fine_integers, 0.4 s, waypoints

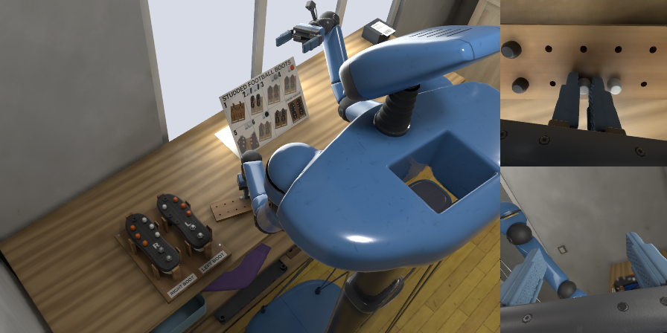R 565 -167 1445, -26 96 13, 93 29 -24, 94. L 491 26 830, 0 1 -100, 39 92 0, 15. Base. Camera -356 683 2388, 49 -38 -79, -57 -82 4
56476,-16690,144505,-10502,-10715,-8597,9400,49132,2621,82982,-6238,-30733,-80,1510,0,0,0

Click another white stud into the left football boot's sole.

56470,-16686,144508,-10502,-10714,-8597,9400,49160,2605,83564,-6236,-30735,-80,0,1,-2,0
